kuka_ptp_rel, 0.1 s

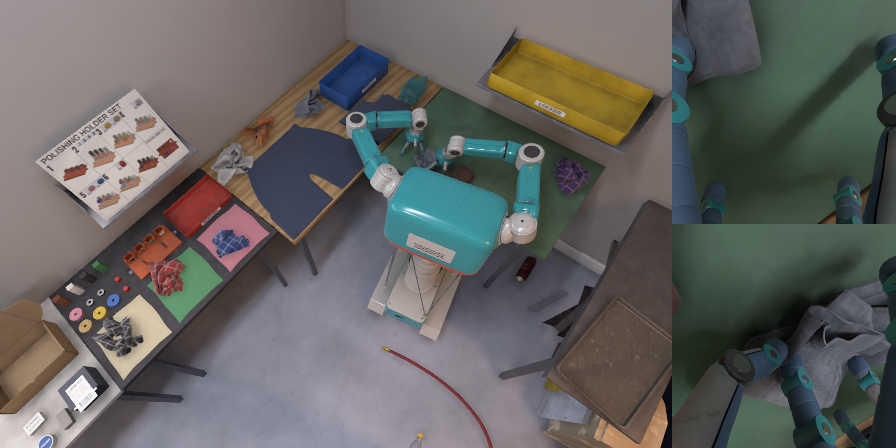R joints 100 14 -82 94 80 -65 41, 383 133 836, 16 30 -94, 43 83 34, 0, tips 0 -6 126, 75 0 122, 0 5 127, -75 0 122. L joints 71 68 -64 115 -94 90 -142, 434 284 823, 1 6 -100, -92 40 1, 126, tips 0 73 123, 72 0 123, 0 -72 123, -68 0 126. Torso joints 328. Base. Camera -753 -31 2350, 37 27 -89, 46 -89 -8

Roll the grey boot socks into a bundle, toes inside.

; hold
